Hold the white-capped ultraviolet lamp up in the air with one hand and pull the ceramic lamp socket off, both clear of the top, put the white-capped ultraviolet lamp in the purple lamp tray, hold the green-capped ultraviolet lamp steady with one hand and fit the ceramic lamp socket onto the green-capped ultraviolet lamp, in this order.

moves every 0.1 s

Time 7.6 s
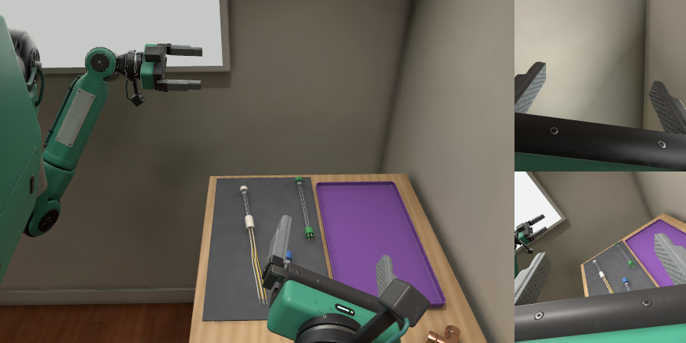C535 R521587344515507599592534484110e450648266 L465601500599507508494473596110e368664448

R499499500500500500460 L499499500500500500460
R498501504499499500460 L500501499501502502460
R496503511496497501460 L501504497503505505460
R495506518494495502466 L502506495504507507460
R494508523492493502500 L502508495505508509500
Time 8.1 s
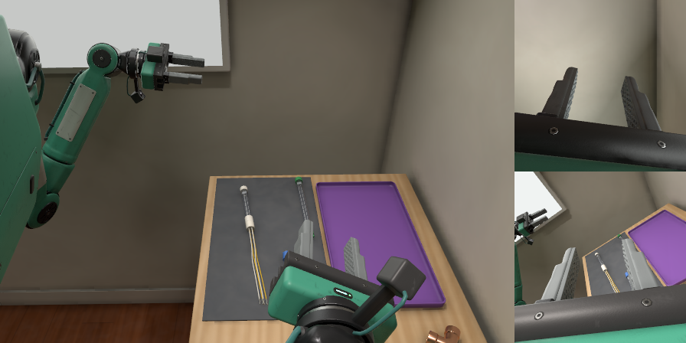C535 R519589349509514599593535486046e453647267 L466603498599515501504468595047e366662454

R493510527491492502500 L503510494506509511500
R493512531489491503500 L504511492506511512500
R492514534488490504500 L504512491507512513500
R491514535488490503500e526489517 L504513492507512513500
R491514534488490503500e525489520 L504514491507512513500
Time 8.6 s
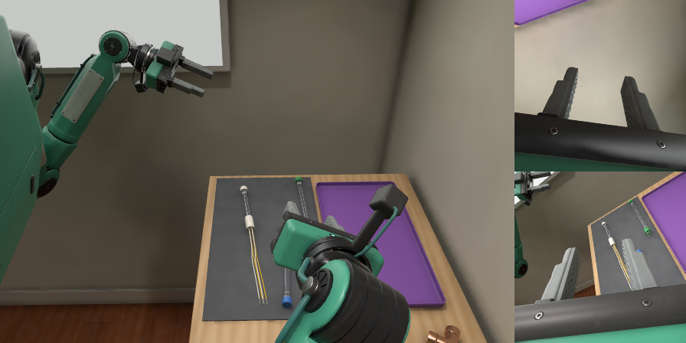C535 R515597367491534594592538495046e465641272 L469610494591538484531462587047e362655471

R491514533487490503500e526487520 L504514491507512513500
R492515533487491503500 L504514491507512513500
R493515533488491502500 L504514490507512513500
R493515533488490502500 L505515490507513513500
R492515532487490502500 L505516489507513513500
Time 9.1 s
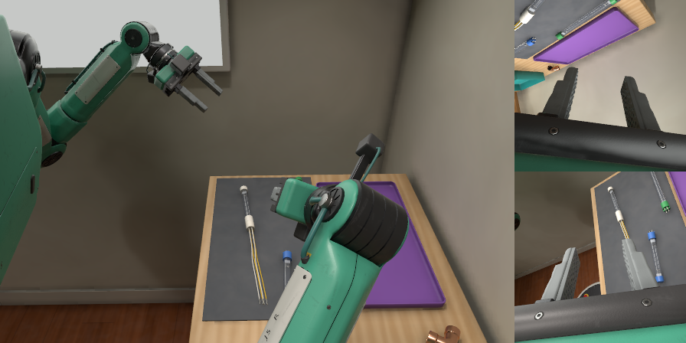C535 R511606386472554580590543503046e478634284 L472618490573562471560463571047e362645489

R492515531487491502500 L505517489507512513500
R492516532487491502500 L505518489507512513500
R493516531488491502500e516486536 L506519489507512513500
R494516531488491502500 L507519487507512513500
R494517531487490501500 L509520486507512512500
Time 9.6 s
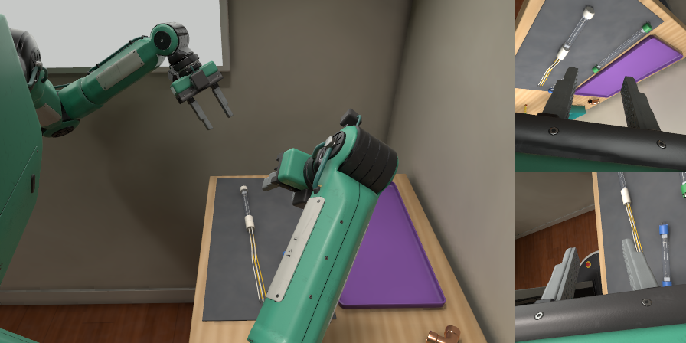C535 R508615404458569558588547508046e488625302 L477629483548581466582473550047e369632504

R494517532487490501500 L509522486507512512500
R494517531487491501500e516473533 L510524486507512512500
R494517530487491501500e514471534 L511526485507512513500
R495516528488492501500e511471535 L512527483507512512500e540492508
R495515526489493500500e508471535 L514529482507512511500e542502499
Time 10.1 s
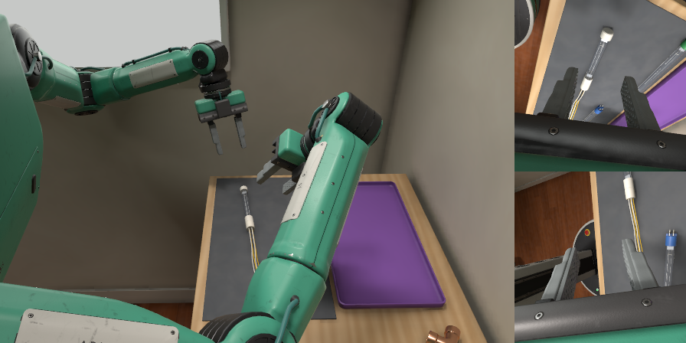C535 R505625421448579532585552511046e495612322 L484644476519593470596489527047e385623514

R497512521491494500500e504476532 L514528483506510510500
R498508515494495500500e501482526 L513523485504508508500
R497506511496497500500e501486519 L510518487503506506500
R497505508496497499500e501486516 L506513490502504504500
R498503506e501489512 L503507494501502502500
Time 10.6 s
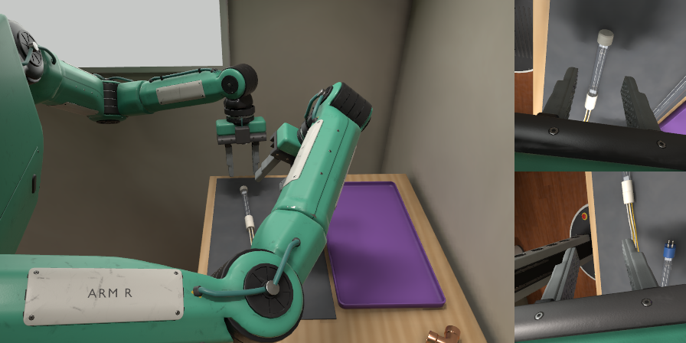C535 R504630429446582519584553512046e496602334 L490655469503596474599500514047e401627510

L501502497501501500500
R499499499500500500500
hold
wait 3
L498498499
hold
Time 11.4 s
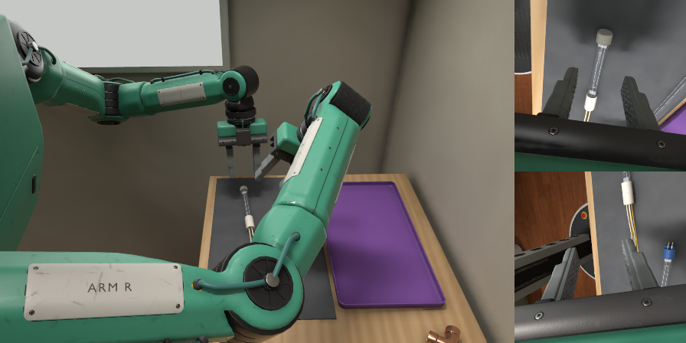C535 R504630429446582518584553512046e496601335 L490656469504597475599500514047e402627510

hold
L499500499
L499505498
L499512497
L500520497
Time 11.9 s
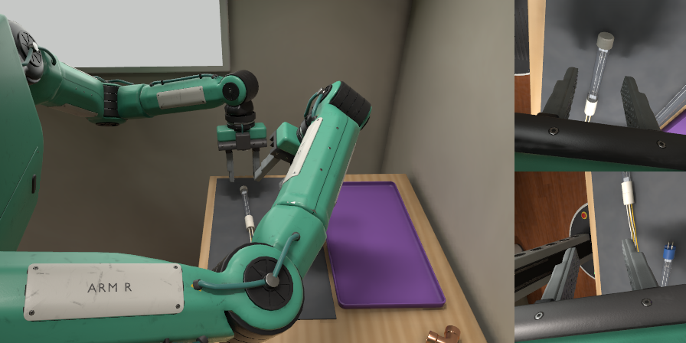C535 R504630429446582518584553512046e496601335 L490659468504597475599500514047e401628509

L500525496499500500500
L499524497
L499519498
L499512498
L500507498
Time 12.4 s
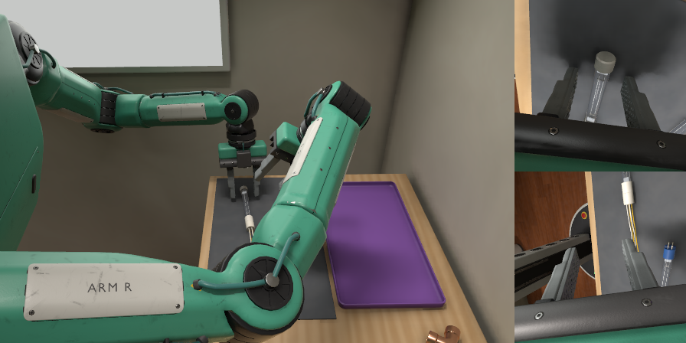C535 R504630429446582518584553512046e496601335 L490670467504596474599500514047e399632507

L499503499
hold
L499499499
L499499499500500500460
L499499499500500500460
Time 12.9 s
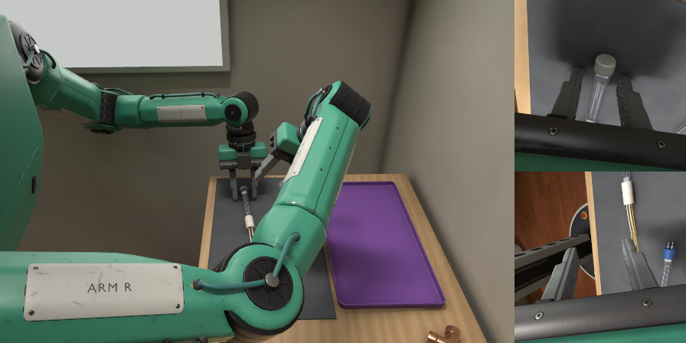C535 R504630429446582518584553512046e496601335 L490671467503596474599500514025e399632506

L499499499500500500464
hold
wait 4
L500498498
hold
hold
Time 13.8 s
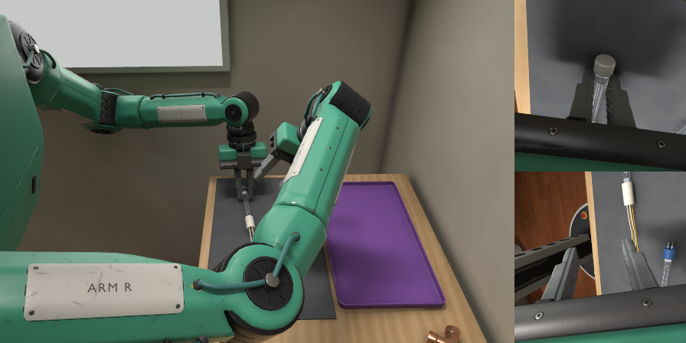C535 R504630429446582518584553512046e496601335 L490671467503596474599500514014e399632506

L499499499
hold
R498499499 L499498499
R497500500 L499492499
R496503501 L499484499
R495505502 L499474498
R494507502 L500466496
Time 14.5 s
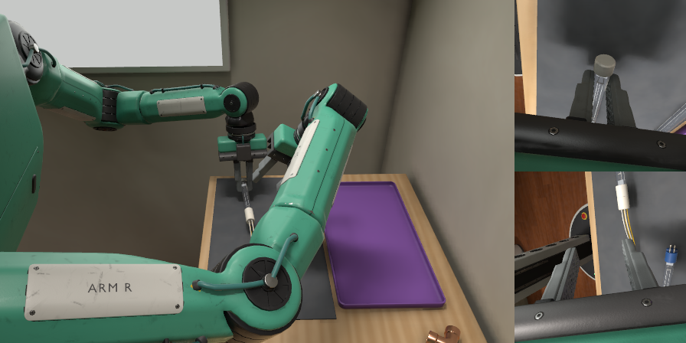C535 R503632430446582518584553512046e496601336 L490663467504596474599500514014e400631507

R494508503 L501464493e514489506
R494507503 L501465491e515481511
R495506502 L500470490e514482510
R496504501 L499476492e511485508
R497502501 L499484494e508488506
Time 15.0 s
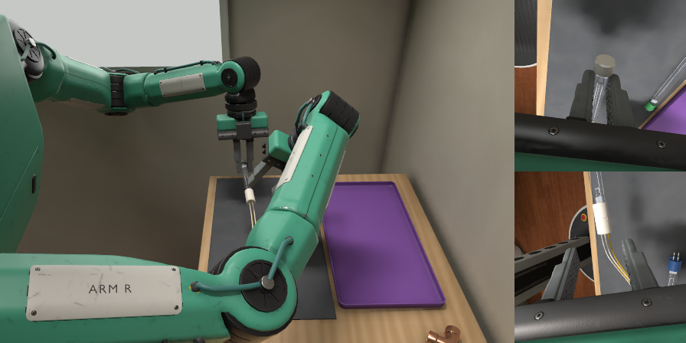C535 R500635432446582518584553512046e494604337 L490647463503597474599500514014e407622512

R497500500 L500490496e506490505
R498500499
L499497499
L499498499
hold
hold
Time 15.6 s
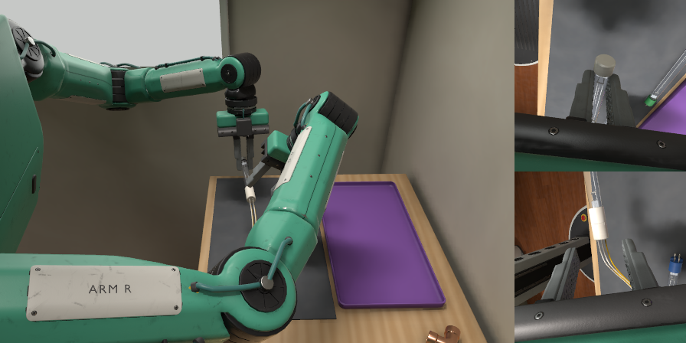C535 R500636432446582518584553512046e494604337 L491646462503596474599500514014e408620514

hold
hold
R499499498
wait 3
R495505502501500500500
R490513504502501500500
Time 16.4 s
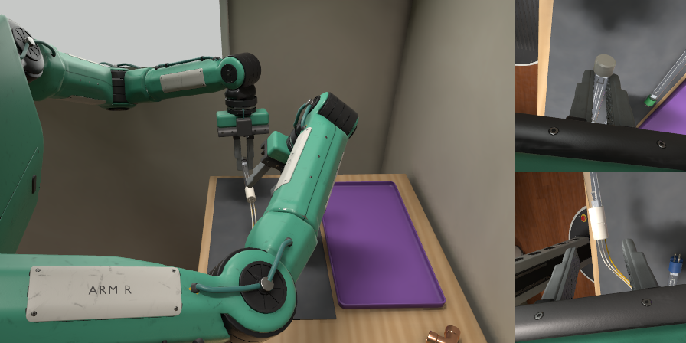C535 R500637432446582519584553512046e494605337 L491646462503596474599500514014e408620514

R487517505
R487518505
R489514504
R493509502
R496503500
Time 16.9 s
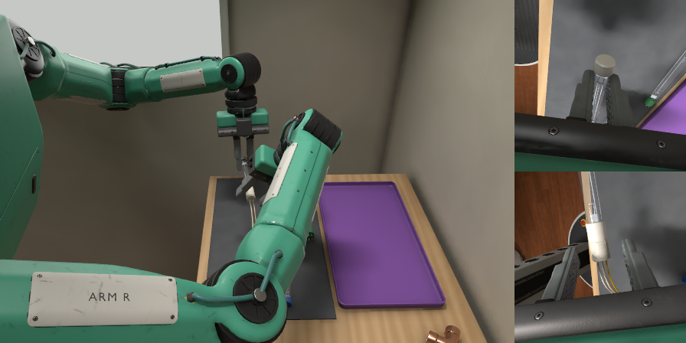C535 R494645435446582520584553512046e492610337 L491646462503596474599500514014e408620514

hold
hold
R500499499500500500460
R500499499500500500460
R499499499501500500460
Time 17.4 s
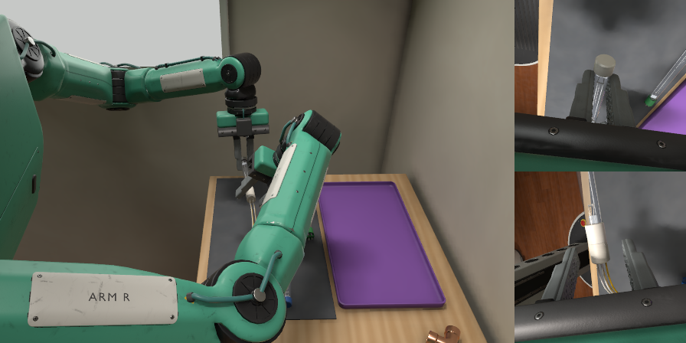C535 R494645435446581520584553512046e491610337 L491646462503596474599500514014e408620514

hold
hold
R499499498500500500469
hold
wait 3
R500499496
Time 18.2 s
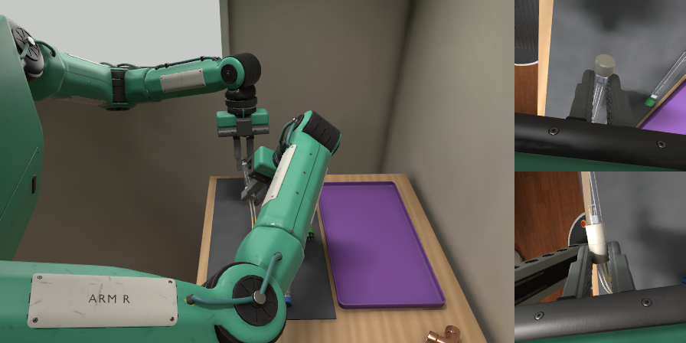C535 R494645435446581521584553512018e491610337 L491646462503596474599500514014e408620514

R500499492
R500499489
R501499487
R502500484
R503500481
